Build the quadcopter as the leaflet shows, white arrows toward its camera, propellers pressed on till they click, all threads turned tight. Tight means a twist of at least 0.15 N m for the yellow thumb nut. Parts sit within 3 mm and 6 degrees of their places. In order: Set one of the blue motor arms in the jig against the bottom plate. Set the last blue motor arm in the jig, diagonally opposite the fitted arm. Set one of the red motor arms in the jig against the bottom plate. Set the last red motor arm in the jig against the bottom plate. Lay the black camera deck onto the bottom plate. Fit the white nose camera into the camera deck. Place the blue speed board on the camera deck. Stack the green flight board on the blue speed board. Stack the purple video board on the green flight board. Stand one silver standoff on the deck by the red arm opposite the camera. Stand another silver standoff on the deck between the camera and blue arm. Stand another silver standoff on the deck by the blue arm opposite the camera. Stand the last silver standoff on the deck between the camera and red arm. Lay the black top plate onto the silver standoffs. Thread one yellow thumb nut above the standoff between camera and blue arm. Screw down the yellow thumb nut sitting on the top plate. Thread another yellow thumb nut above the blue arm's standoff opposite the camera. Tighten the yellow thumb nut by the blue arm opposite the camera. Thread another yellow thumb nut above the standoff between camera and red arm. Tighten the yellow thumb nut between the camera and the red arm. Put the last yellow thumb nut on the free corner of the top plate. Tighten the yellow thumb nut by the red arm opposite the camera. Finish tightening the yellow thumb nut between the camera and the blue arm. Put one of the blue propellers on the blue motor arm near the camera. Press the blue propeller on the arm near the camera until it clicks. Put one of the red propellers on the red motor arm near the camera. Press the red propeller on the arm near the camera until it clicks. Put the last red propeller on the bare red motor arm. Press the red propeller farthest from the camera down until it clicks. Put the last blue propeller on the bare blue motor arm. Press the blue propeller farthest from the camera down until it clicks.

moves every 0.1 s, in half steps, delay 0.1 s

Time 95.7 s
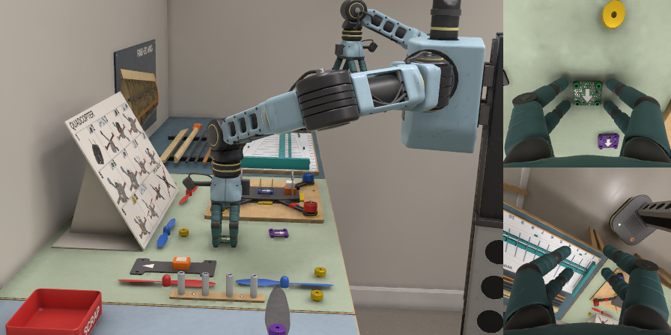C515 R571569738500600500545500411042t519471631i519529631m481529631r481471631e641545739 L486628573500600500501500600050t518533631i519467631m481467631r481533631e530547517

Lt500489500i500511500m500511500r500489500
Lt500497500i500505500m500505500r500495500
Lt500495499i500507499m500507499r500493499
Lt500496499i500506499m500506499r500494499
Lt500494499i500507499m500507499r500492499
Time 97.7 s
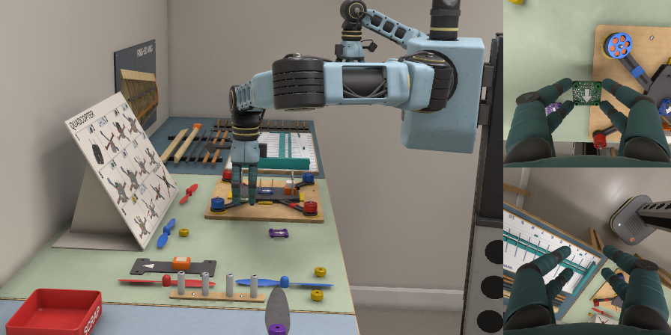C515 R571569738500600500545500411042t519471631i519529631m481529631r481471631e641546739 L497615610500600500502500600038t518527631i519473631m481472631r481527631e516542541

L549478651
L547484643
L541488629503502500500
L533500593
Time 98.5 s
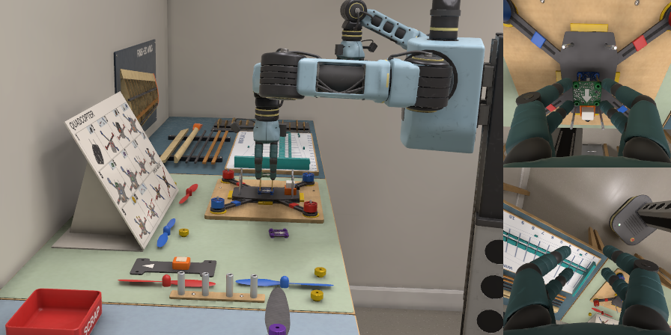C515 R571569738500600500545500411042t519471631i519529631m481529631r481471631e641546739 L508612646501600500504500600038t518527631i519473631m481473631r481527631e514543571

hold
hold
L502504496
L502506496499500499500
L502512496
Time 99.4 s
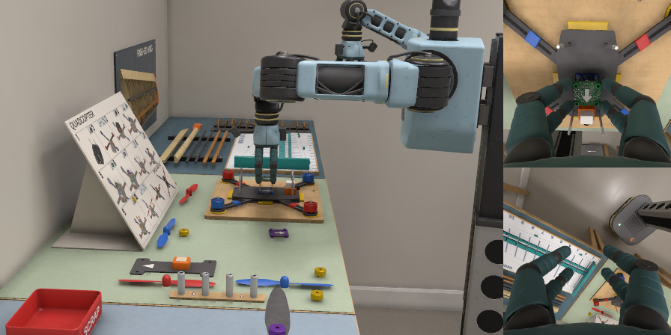C515 R571569738500600500545500411042t519471631i519529631m481529631r481471631e641546739 L508616646501600500504500600038t518527631i519473631m481473631r481527631e514545571

L501524499e501506504
L502520496
L502516496
L501510499
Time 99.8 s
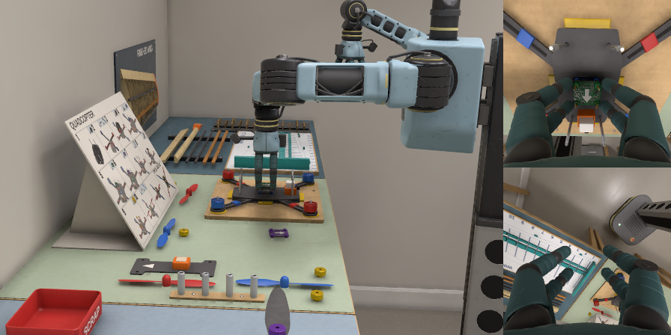C515 R571569738500600500545500411042t519471631i519529631m481529631r481471631e641545739 L508620646501600500504500600038t518527631i519473631m481472631r481527631e514546572

L501506499
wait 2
L500500497t500498500i500504499m500504499r500497499
L500498497t499500500i500499500m500499500r500500501
L500496497t500502500i500498500m500498500r500502500
L500494497t500504500i500496500m500496500r500504500
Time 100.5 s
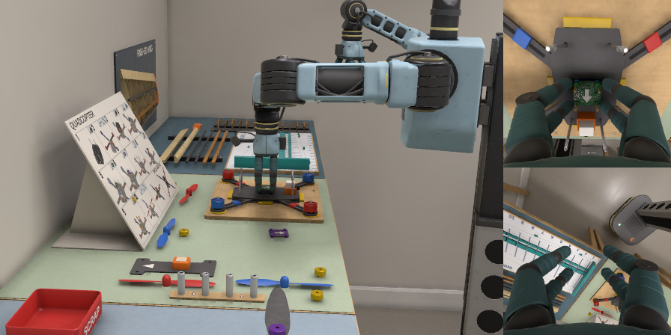C515 R571569738500600500545500411042t519471631i519529631m481529631r481471631e641545739 L508621646501600500504500600040t518528631i519471631m481471631r481528632e514547572

L503482497t500505500i500496500m500496500r500504500
L503472497m500497500r500505500
L503474497t500502500r500503500
Lm500499500
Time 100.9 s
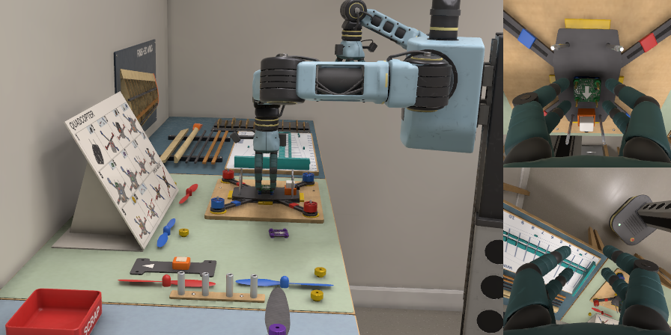C515 R571569738500600500545500411042t519471631i519529631m481529631r481471631e641545739 L508617646501600500504500600048t518532631i519468631m481468631r481532631e514545571

Li500499500
hold
hold
L502484496
L503468489
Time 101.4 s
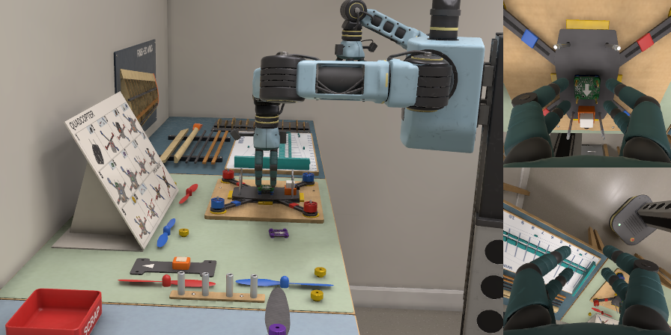C515 R571569738500600500545500411042t519471631i519529631m481529631r481471631e641545739 L508617646501600500504500600048t518532631i519467631m481468631r481533631e514545571

L504450461
L508444427500498500500
L512462387500496500500
L516488359500492500500
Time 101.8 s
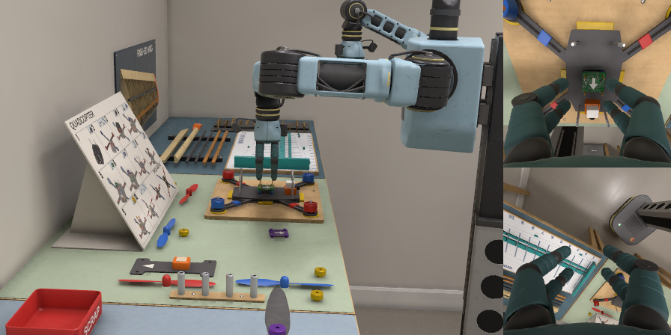C515 R571569738500600500545500411042t519471631i519529631m481529631r481471631e641545739 L509609639501600500503500600049t518532631i519467631m481468631r481533631e513540561

L517514343500492500500
L519526336500492500500
L520532335499492499500e554506350
L520534338499492499500
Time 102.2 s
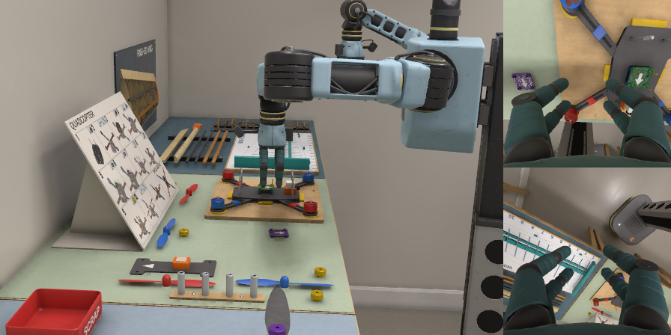C515 R571569738500600500545500411042t519471631i519529631m481529631r481471631e641546739 L511611614500600501499499600049t518532631i519467631m481468631r481533631e519541535

L520536349499492499500
L518534365497494500500
L514534399497496500500
L510532435
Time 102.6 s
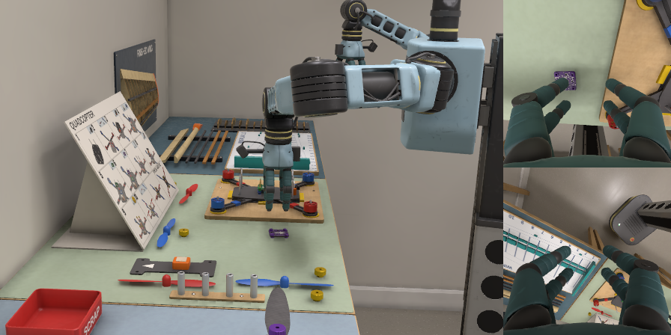C515 R571568738500600500545500411042t519471631i519529631m481529631r481471631e641546739 L514616590500600501495499600049t518532631i519467631m481468631r481533631e531544515

L505522468
hold
hold
hold
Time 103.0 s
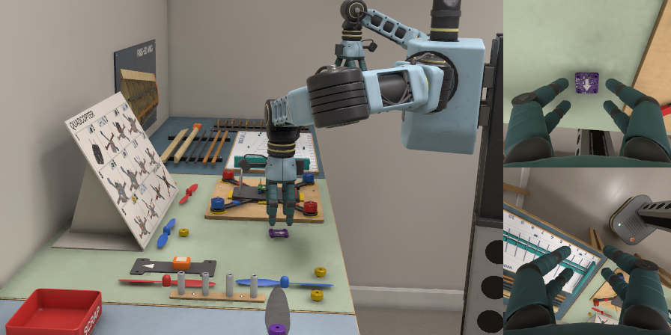C515 R571569738500600500545500411042t519471631i519529631m481529631r481471631e640546739 L514620584500600500494500600049t518532631i519467631m481468631r481533631e534545513

L501500499
hold
L501506499
L501518499
L501530499
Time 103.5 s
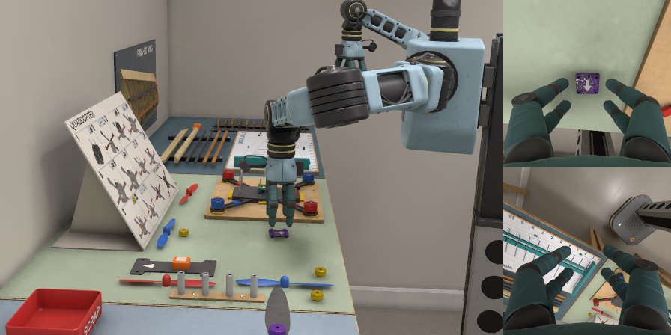C515 R571568738500600500545500411042t519471631i519529631m481529631r481471631e641546739 L514621584500600500494500600049t518532631i519467631m481468631r481533631e534545513

L501538499
L501538499
L501532499
L501522499
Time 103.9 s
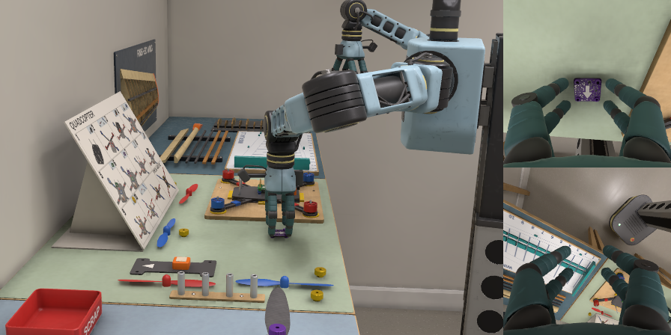C515 R571568738500600500545500411042t519471631i519529631m481529631r481471631e641546739 L514627584500600500494500600049t518532631i519467631m481468631r481533631e532547514

L501512499
hold
hold
Lt500501500
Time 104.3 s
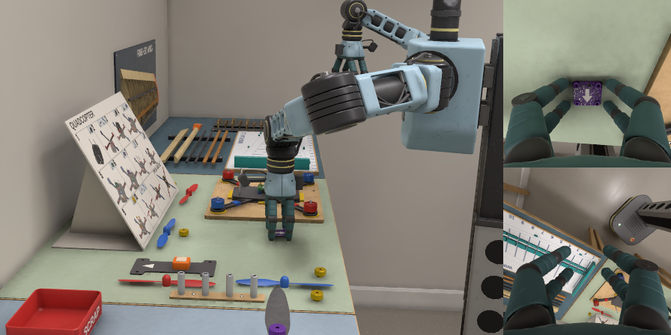C515 R571569738500600500545500411042t519471631i519529631m481529631r481471631e641546739 L514628584500600500494500600049t518533631i519467631m481468631r481533631e532547514

hold
Lt500494500i500506500m500506500r500494500
Lt500498500i500502500m500502500r500497500
Lt500495499i500507499m500507499r500492499
Lt500496499i500507499m500507499r500491499
Li500507499
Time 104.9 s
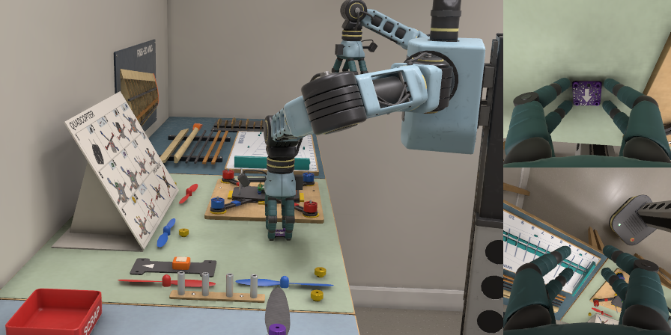C515 R571569738500600500545500411042t519471631i519529631m481529631r481471631e641546739 L514628584500600500494500600041t518529630i519471630m481472631r481530631e532547514

Lt500496500m500505500
Lr500493499
hold
Li500505499m500504499
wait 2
L501488499
L501472504e497488503
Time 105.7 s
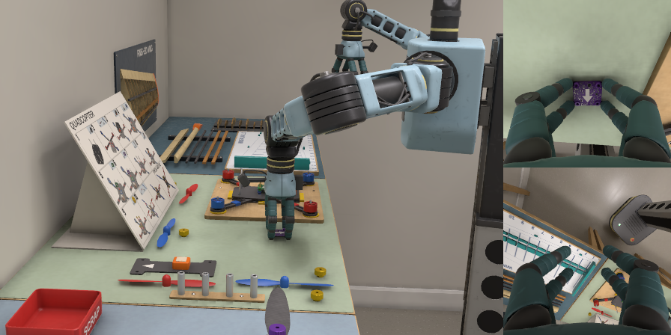C515 R571569738500600500545500411042t519471631i519529631m481529631r481471631e641546739 L514628584500600500494500600038t518527631i519473630m481473631r481528631e532547514

L499452534e477476522
L495440568500504500500
L491444607500506500500
L486452634500508500500
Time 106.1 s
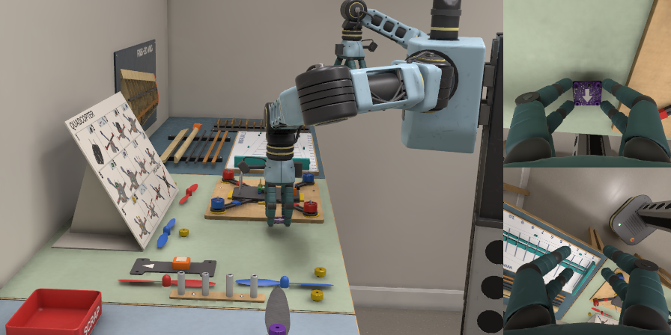C515 R571568738500600500545500411042t519471631i519529631m481529631r481471631e641545739 L513620593500600500496500600038t518527631i519473630m481473631r481528631e527544521

L486464651500508500500
L485470657501510499500
L488472660503510500500
L488474657503510500500
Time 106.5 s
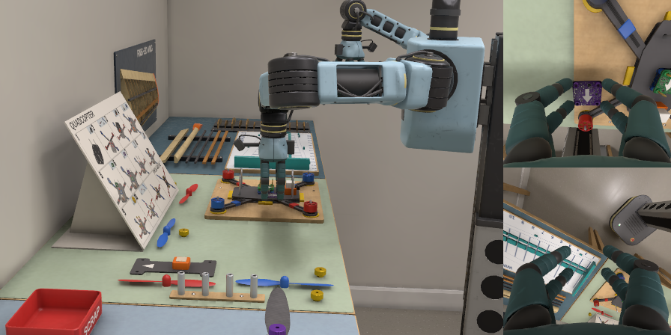C515 R571569738500600500545500411042t519471631i519529631m481529631r481471631e641545739 L510614619501600499501501600038t518527631i519473630m481473631r481528631e515542545

L489478648503508500500e481498647
Re497502500 L489484634503508500500e495498631
L491496599
L495508562503504503500
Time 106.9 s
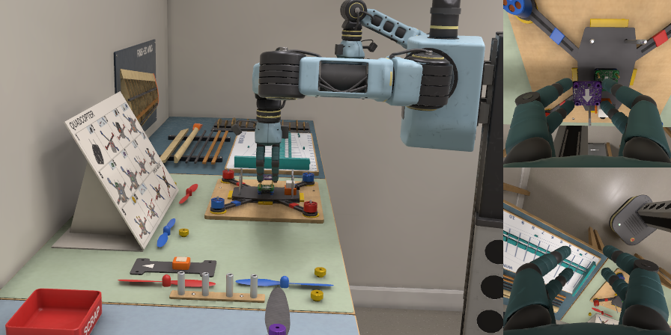C515 R571569738500600500545500411042t519471631i519529631m481529631r481471631e641545739 L509612642502600499505501600038t518527631i519473630m481473631r481528631e514542567

L496508528
hold
L500502500
hold
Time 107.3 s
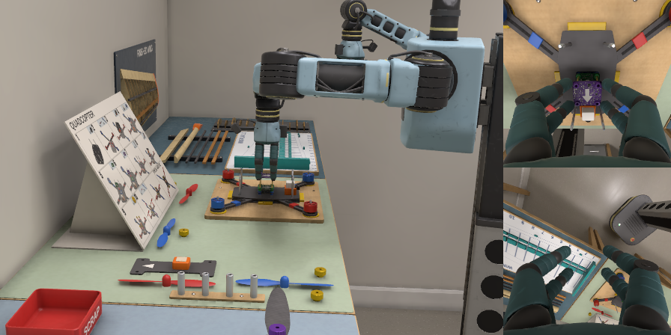C515 R571568738500600500545500411042t519471631i519529631m481529631r481471631e641546739 L508613646500600500506500600038t518527631i519473630m481473631r481528631e514543571

hold
hold
L501502499
L501504499
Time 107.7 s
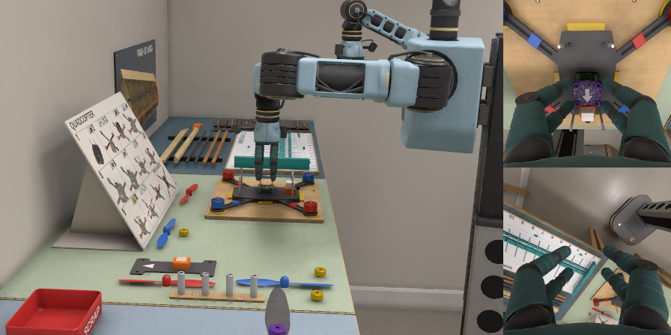C515 R571569738500600500545500411042t519471631i519529631m481529631r481471631e641546739 L508613646500600500506500600038t518527631i519473630m481473631r481528631e514543571

L501510499
L500514497
L502518496
L502520496
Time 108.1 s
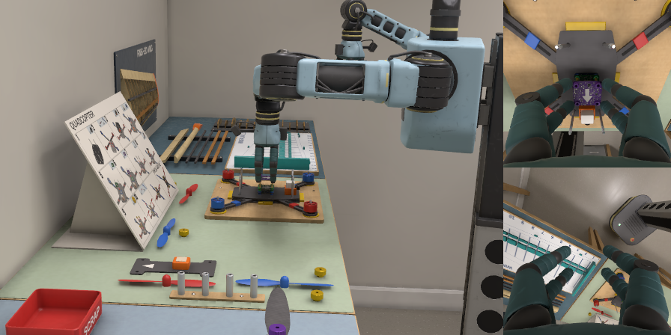C515 R571569738500600500545500411042t519471631i519529631m481529631r481471631e641546739 L508615646500600500506500600038t518527631i519473630m481473631r481528631e514544571

L502520496
L501518499
L501512499
hold
